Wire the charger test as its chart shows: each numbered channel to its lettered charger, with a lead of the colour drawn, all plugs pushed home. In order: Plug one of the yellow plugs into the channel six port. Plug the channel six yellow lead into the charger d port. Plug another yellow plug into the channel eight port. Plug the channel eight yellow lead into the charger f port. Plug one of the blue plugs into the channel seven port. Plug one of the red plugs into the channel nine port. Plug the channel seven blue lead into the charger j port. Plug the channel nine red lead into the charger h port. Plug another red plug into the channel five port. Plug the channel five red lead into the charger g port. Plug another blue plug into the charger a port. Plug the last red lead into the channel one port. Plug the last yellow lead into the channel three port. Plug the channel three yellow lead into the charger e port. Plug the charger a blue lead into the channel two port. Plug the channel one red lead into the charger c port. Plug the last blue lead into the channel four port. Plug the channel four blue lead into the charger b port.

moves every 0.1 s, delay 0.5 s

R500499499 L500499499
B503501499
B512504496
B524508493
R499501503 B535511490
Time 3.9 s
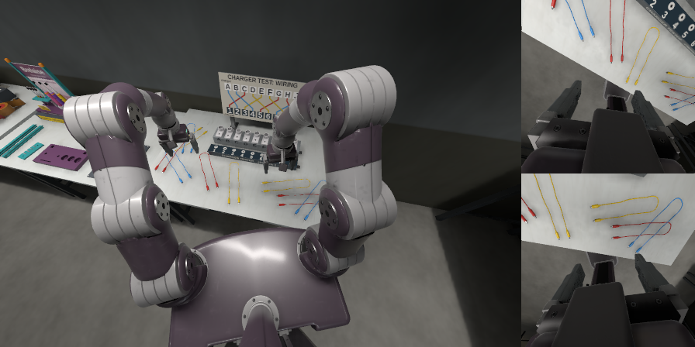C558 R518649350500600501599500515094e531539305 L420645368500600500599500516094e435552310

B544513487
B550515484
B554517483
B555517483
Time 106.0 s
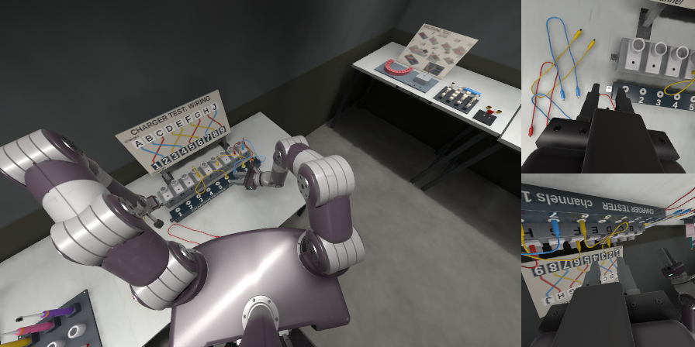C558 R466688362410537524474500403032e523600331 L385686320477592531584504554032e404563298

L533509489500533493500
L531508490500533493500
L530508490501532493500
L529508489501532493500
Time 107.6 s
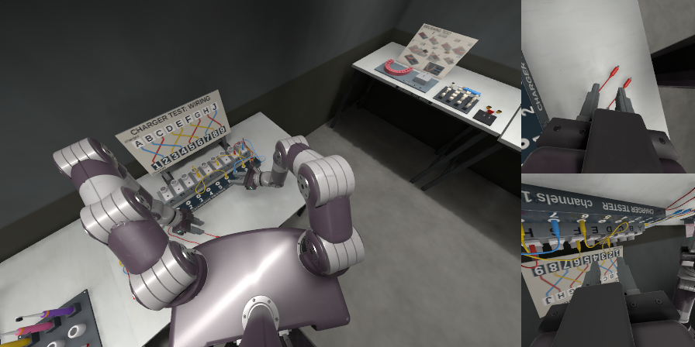C558 R465688362410537524474500403032e523600331 L437703303556583492510484402032e400586313

L502514499
L500504499
L500500499
hold
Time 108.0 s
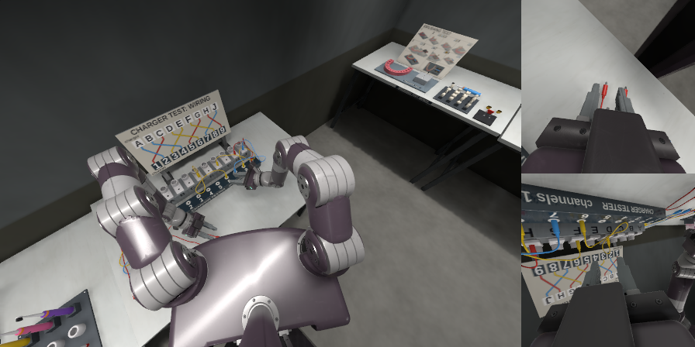C558 R466688362410537524474500403032e523600331 L447711299568571480473498404032e402602319

L501500500
L502506500
L504512499
L504515499500500501500
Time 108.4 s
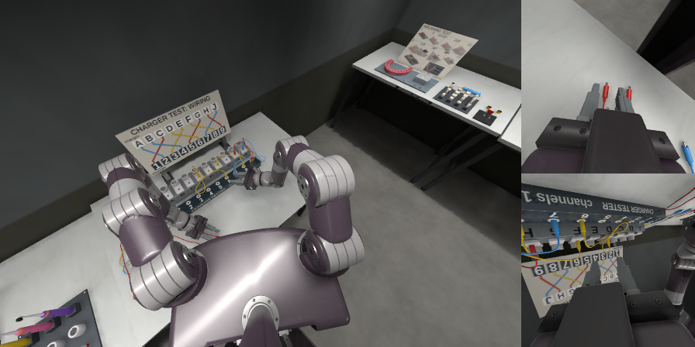C558 R466688362410537524474500403032e523600331 L448715299568570480472500404032e401606319

L502515499
L501510499
L501505499
L501503499
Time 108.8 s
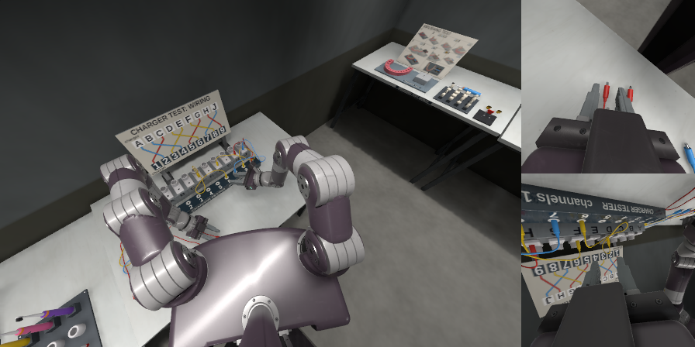C558 R466688362410537524474500403032e523600331 L448718299568570480472500404032e402609319

L500502500
L500501500
hold
L500501500500500500468
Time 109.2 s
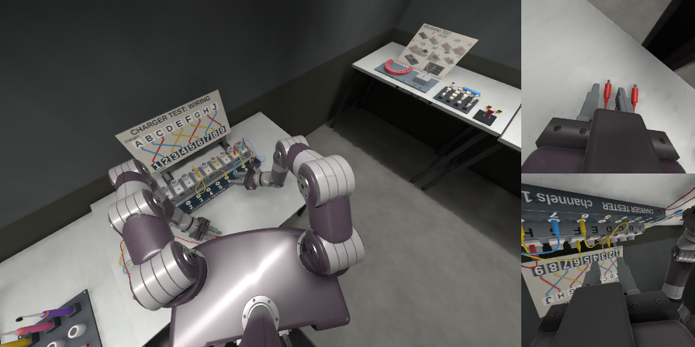C558 R466688362410537524474500403032e523600331 L449723299568571480472500404032e403614319

hold
L501499499
L502499499500500500503
hold
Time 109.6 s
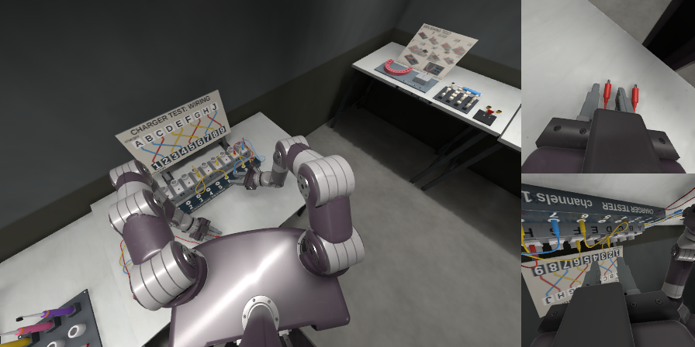C558 R465688362410537524474500403032e523600331 L449723299568571480472500404032e402614320

hold
hold
hold
L500499500500500500518
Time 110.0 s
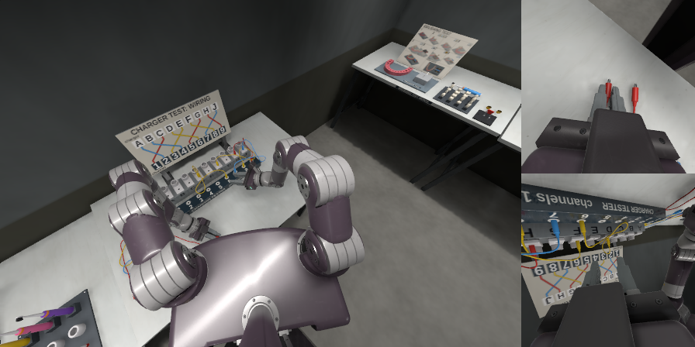C558 R466688362410537524474500403032e523600331 L449723299568571480472500404014e403614319

hold
L501500499
hold
L501496499
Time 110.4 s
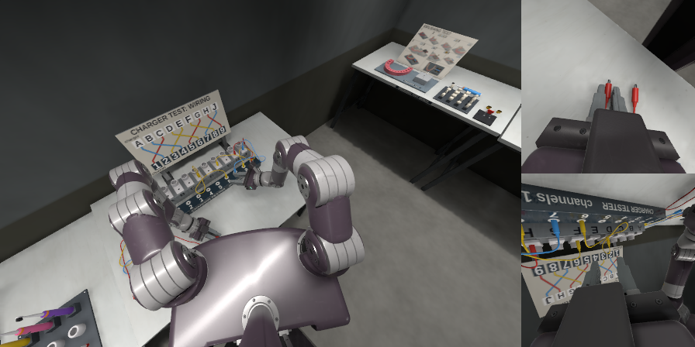C558 R466688362410537524474500403032e523600331 L449723299568571480472500404014e403614319

L501489499
L501483499
L501479499
L501483499
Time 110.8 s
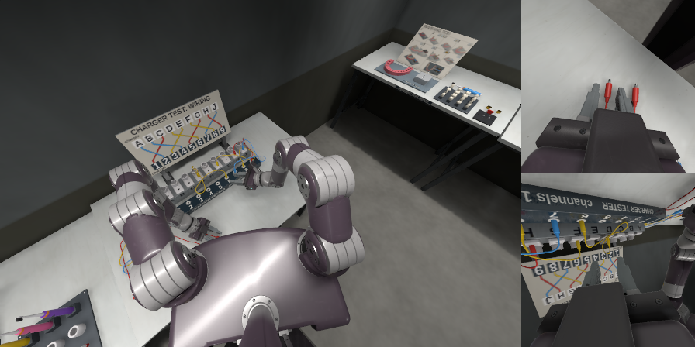C558 R466688362410537524474500403032e523600331 L449723299568570480472500404032e402614319

L501492499
hold
hold
L502506499
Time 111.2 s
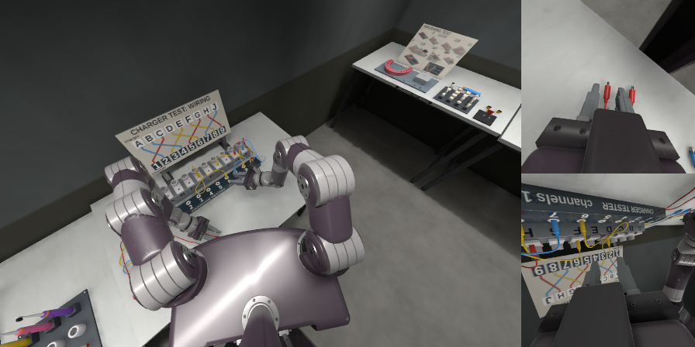C558 R465688362410537524474500403032e523600331 L448717299568571480472500404032e402608319

L502513499
L502516498
L501515499
L501510499501499501500
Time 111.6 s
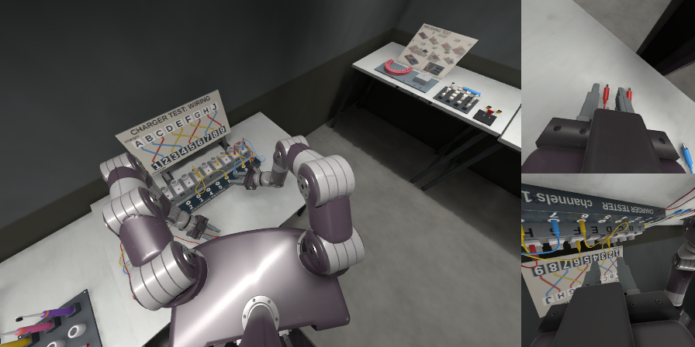C558 R466688362410537524474500403032e523600331 L449715299568571480472500404032e402606319

L501505499
L501503499
L501502499500500500500
L500501499
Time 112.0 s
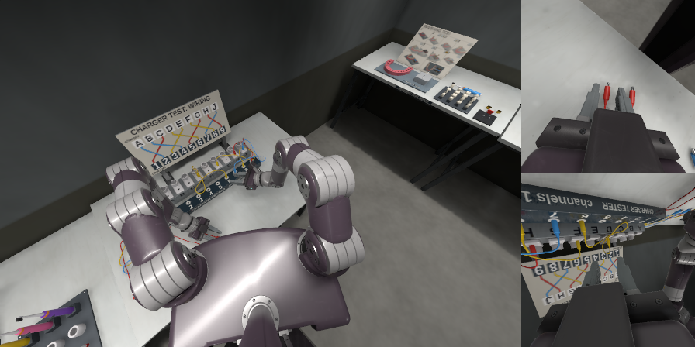C558 R466688362410537524474500403032e523600331 L449722298568570480472500404032e403613319

hold
hold
L501501500500500500468
hold
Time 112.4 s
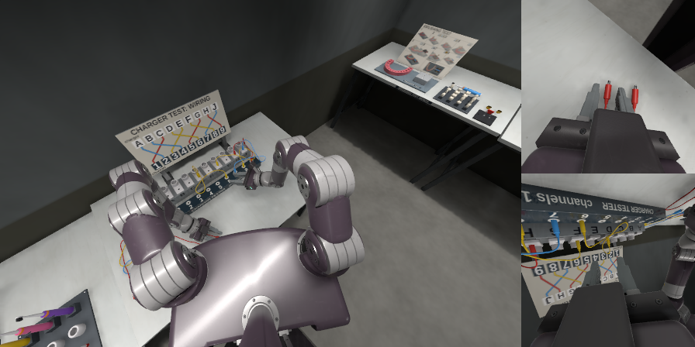C558 R465688362410537524474500403032e523600331 L449723298568571481473500404032e403614319

L501501499
L501499500500500500508
hold
hold
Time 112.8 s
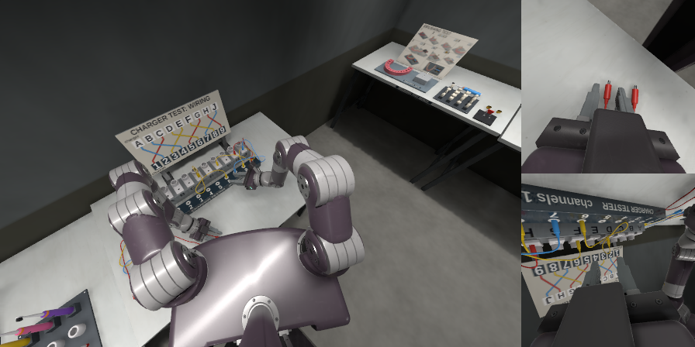C558 R465688362410537524474500403032e523600331 L449723299569570481473500404027e402615319

hold
L501499499
L501499499500500500513
hold
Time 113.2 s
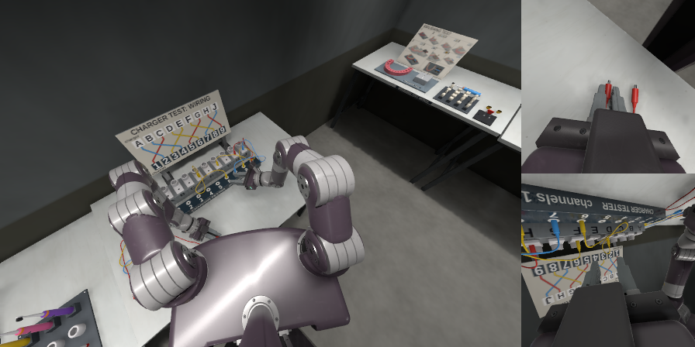C558 R465688362410537524474500403032e523600331 L449723299569570480473500404019e402614319

hold
hold
L501497499
L501491499
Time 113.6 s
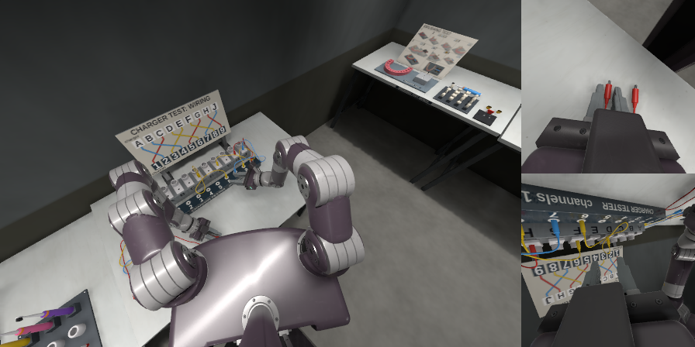C558 R466688362410537524474500403032e523600331 L449723299569570480473500404032e403614319

L501485499
L501480499
L501481499
L501490499
L501497499
hold
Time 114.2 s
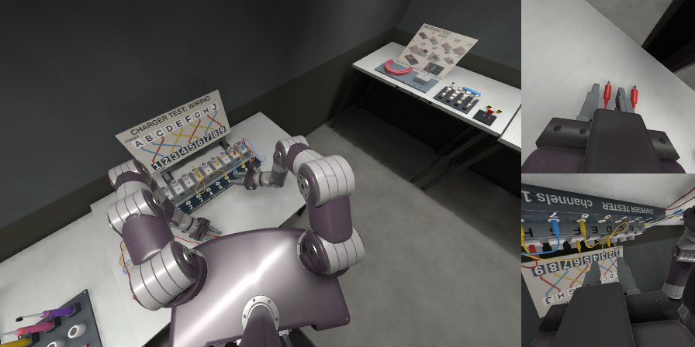C558 R466688362410537524474500403032e523600331 L449721299569570481473500404032e402611319

hold
L501507499
L501514499501500501500
L500515499
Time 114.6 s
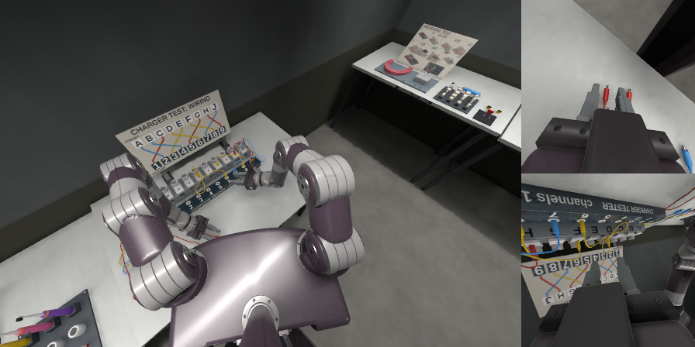C558 R465688362410537524474500403032e523600331 L449715299568570481473500404032e402606319

L500514499
L500510500
L501506499
hold
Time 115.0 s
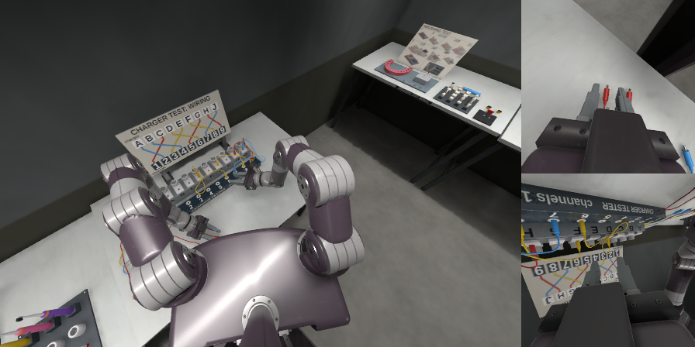C558 R465688362410537524474500403032e523600331 L449717299569570480473500404032e402609319

hold
hold
hold
L500499500500500500468
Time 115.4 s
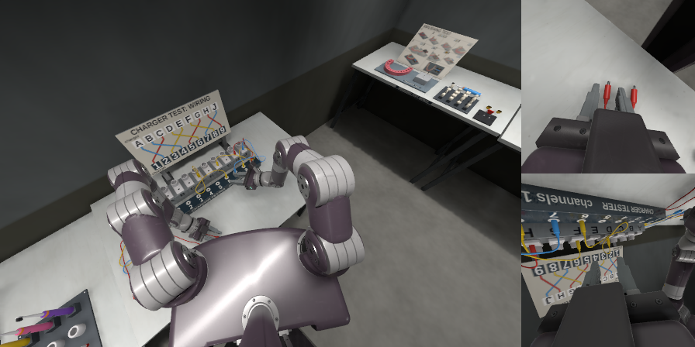C558 R466688362410537524474500403032e523600331 L449723299568571481473500404032e403614319

hold
hold
hold
hold
hold
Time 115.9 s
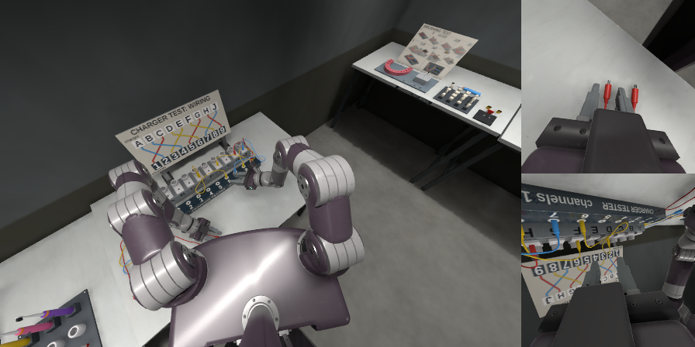C558 R465688362410537524474500403032e523600331 L449723299568571481473500404030e402614319

hold
L501482500502501501500
L500466504506504502500
L498467516514511504500
L497474528522517505500
L495483535526520506500
L494489536527520507500
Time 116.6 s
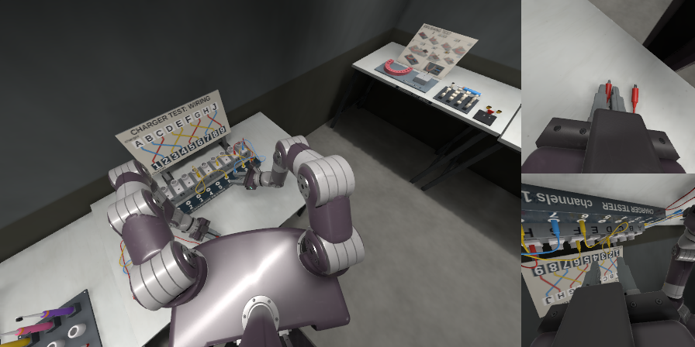C558 R466688362410537524474500403032e523600331 L449722299568571481473501404011e403611319

L494493536528519508500
L494494535528519509500
L494494534527518509500
L494494533526518510500
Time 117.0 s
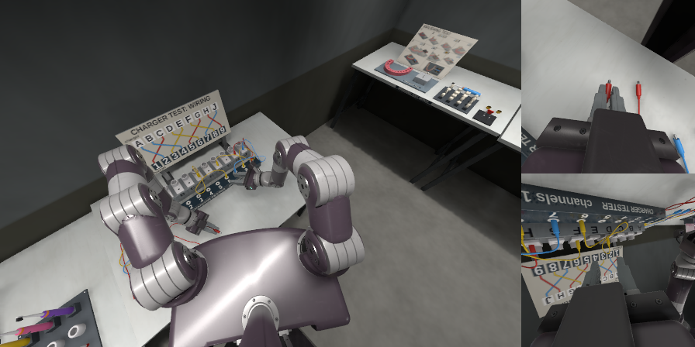C558 R465688362410537524474500403032e523600331 L447709308559580488454522414011e410593321

L495493533526518511500
L495493534527518512500
L494493535527518512500
L494492535526518513500
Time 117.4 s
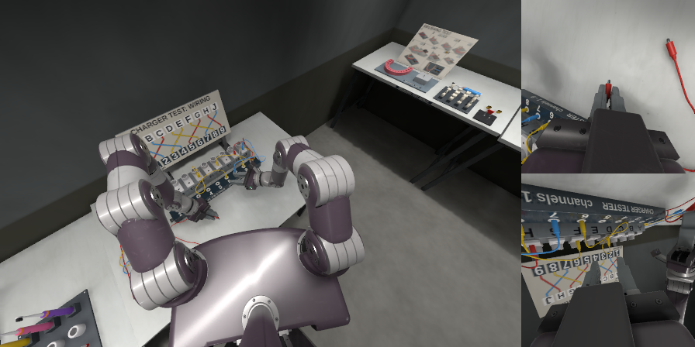C558 R465688362410537524474500403032e523600331 L444706324548588507428544446011e417586320

L494492536525517515500e508504497
L495492539525516515500
L495495543525516516500
L495500543524515516500
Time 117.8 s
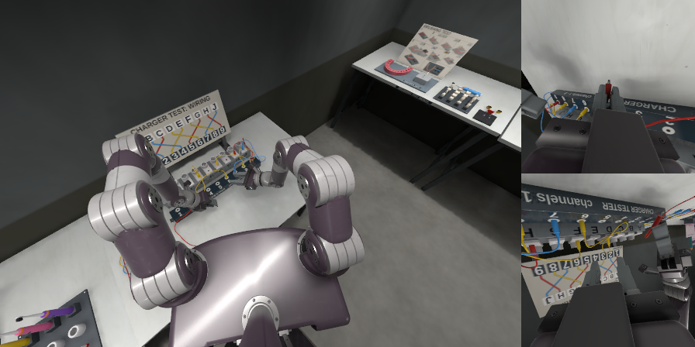C558 R465688362410537524474500403032e523600331 L442704339538587530411543488011e422584316

L497510530516510511500
L500518514508505505500
L501513504
hold
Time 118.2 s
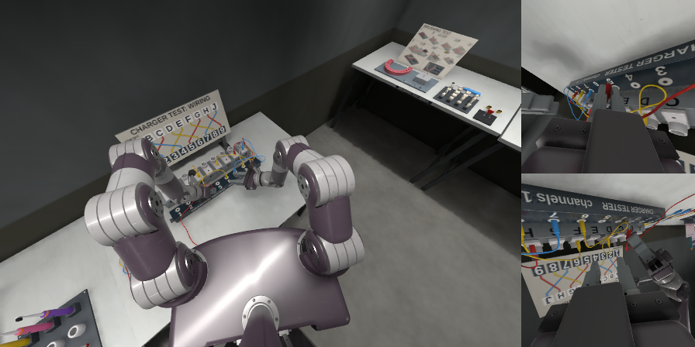C558 R465687362410537524474500403032e523600331 L439701357531579553405520525011e426588315

L501500498
hold
L501500499501500500500
hold
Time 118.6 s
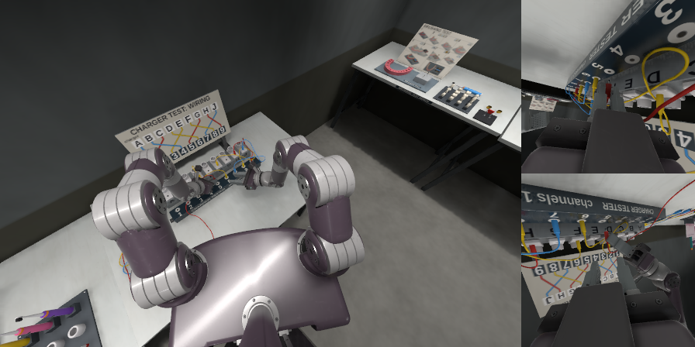C558 R465688362410537524474500403032e523600331 L438706368528571564408501540011e427598315

L501499500
L502502500
L503504500
L502504500
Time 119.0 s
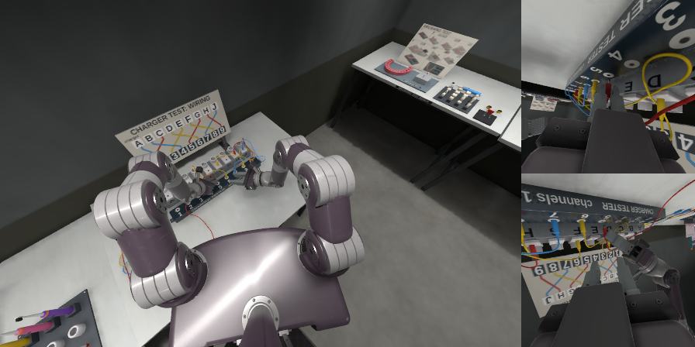C558 R465687362410537524474500403032e523600331 L438706368528571565408500540011e428598315

L501504500
L501504500
L501505499
L500506498
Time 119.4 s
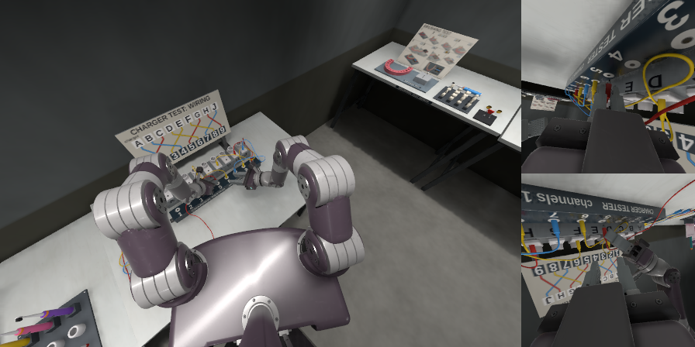C558 R465687362410537524474500403032e523600331 L439707369528570565408500540011e428600315

L500508498
L501510498
L501511497
L501510497
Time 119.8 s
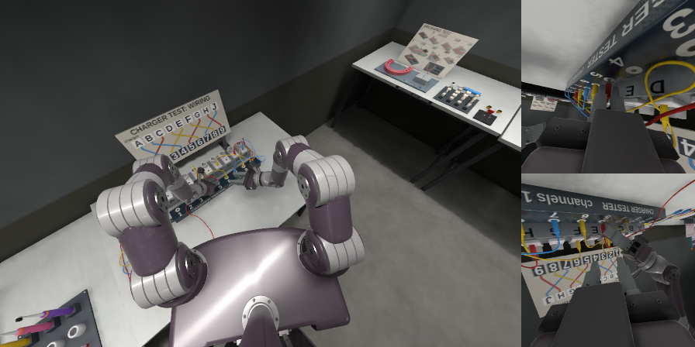C558 R465687362410537524474500403032e523600331 L439710369528570565408500540011e428602315

L501510497
hold
L501510497496500501500
hold
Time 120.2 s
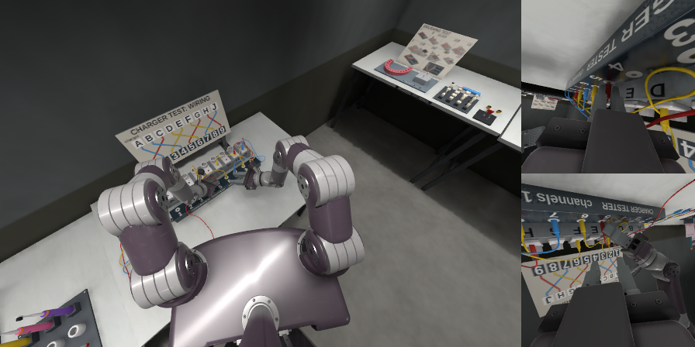C558 R465687363410537524474500403032e523600332 L439712370528569567408500540011e428605315

hold
L500505498
L500501499
L500500499
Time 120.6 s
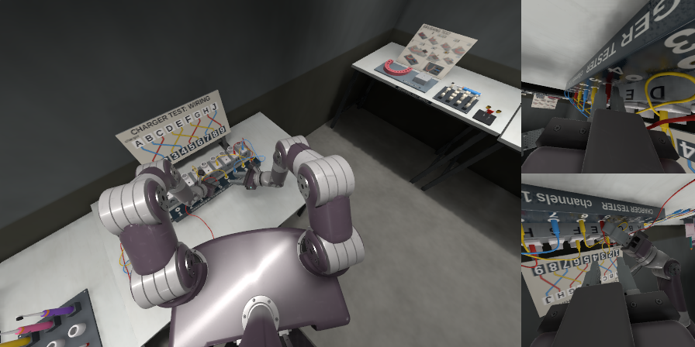C558 R465687363410537524474500403032e523600332 L439712370529568567408500540011e428605315

L500500499499500501517
hold
hold
hold
L500497498
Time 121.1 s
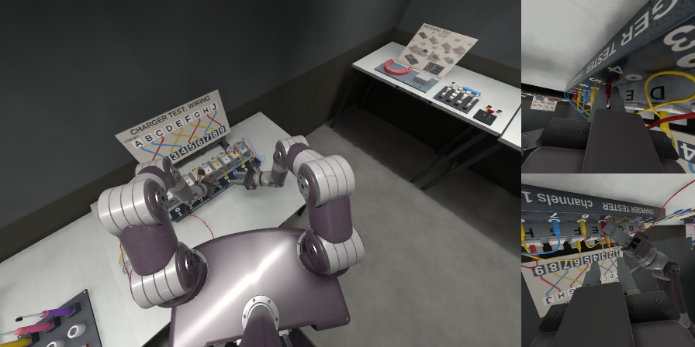C558 R465687362410537524474500403032e523600331 L439712369528570565408500540011e428604314

L498487492499498498500
L495479486498494494500
L496483488494486486500
L499491494491478479504
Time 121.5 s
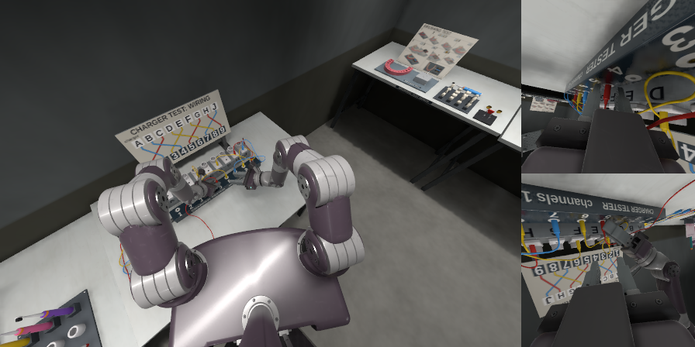C558 R465687362410537524474500403032e523600331 L439712369528571565408500540028e429604314

L500495497490475476500
L500496497490475475500
L500496497490475475500
L501496496489475475500
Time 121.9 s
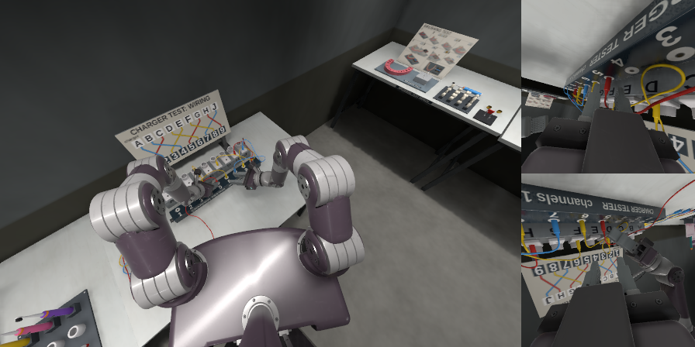C558 R465687362410537524474500403032e523600331 L437706365528570565405512529028e427597313

L501496496490475475500
L500496497490475475500
L500496498490475475500
L501496498490475476500
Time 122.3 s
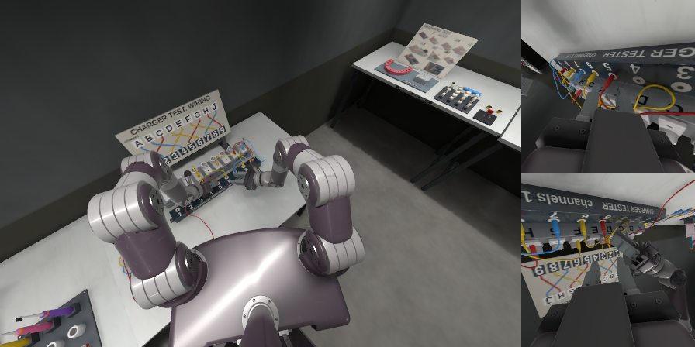C558 R465687362410537524474500403032e523600331 L437704364530570565414549487032e425595314

L501496497490475476500
L501496497490475475500
L501497498490475475500
L501497498490475475500
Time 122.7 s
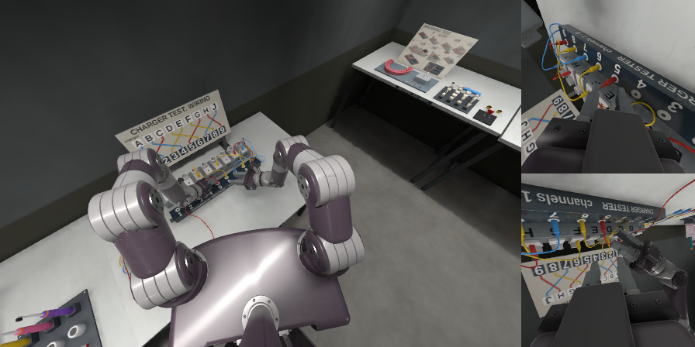C558 R465687362410537524474500403032e523600331 L437702363531568566450571450032e423594315

L501497497490475475500
L500496497490475475500
L501496497490475475500
L501497498490475475500
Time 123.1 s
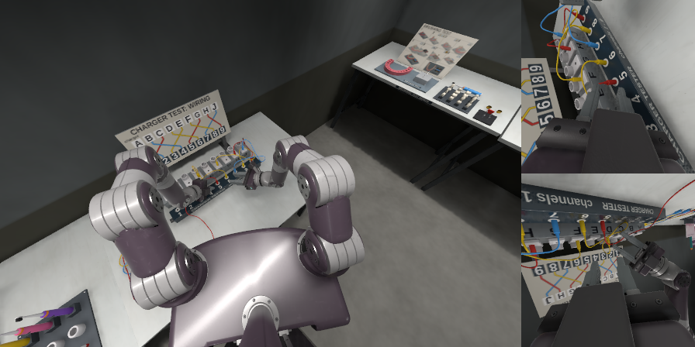C558 R465687362410537524474500403032e523600331 L437701362531567567503570429032e422593316

L501497498490475475500
L501497497490476475500
L501497497490476475500
L501497497490475475500
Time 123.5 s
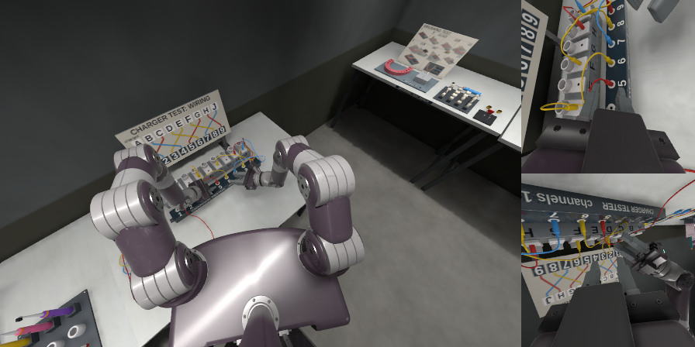C558 R465687362410537524474500403032e523600331 L437700361530566569555547431032e421593317

L501497498490475475500
L502497497490475475500
L502497498490475475500
L502497498490475475500
